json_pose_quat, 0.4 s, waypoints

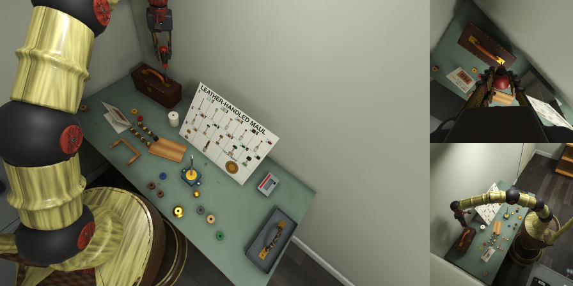R 773 36 307, 0 1 -100, 31 -95 -1, 31. Base. Camera 54 -276 886, 50 0 -87, 20 -97 12
{"arm": {"position": [0.773, 0.036, 0.307], "rotation": [0.005, -0.987, -0.158, 0.000], "gripper": 0.031}, "base": [0.000, 0.000, 0.000]}

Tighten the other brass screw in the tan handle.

{"arm": {"position": [0.771, 0.037, 0.307], "rotation": [0.003, -0.813, -0.583, -0.001], "gripper": 0.021}}
